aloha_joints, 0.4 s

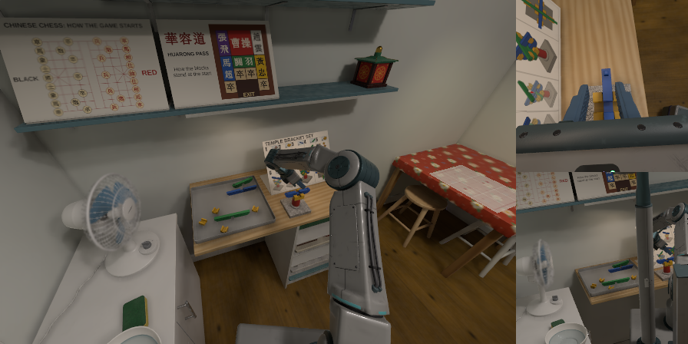R joints 13 55 43 79 -79 77 -61, 712 -10 155, 25 -60 -76, -92 -38 0, 36. Torso joints 551. Base. Camera 11 155 746, 80 5 -60, 6 -100 0
[0.224, 0.957, 0.746, 1.378, -1.385, 1.346, -1.064, 0.33, 0.551, 0.000, 0.000, 0.000]

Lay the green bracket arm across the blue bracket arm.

[0.093, 0.984, 0.787, 1.328, -1.355, 1.402, -1.056, 0.33, 0.551, 0.000, 0.000, 0.000]
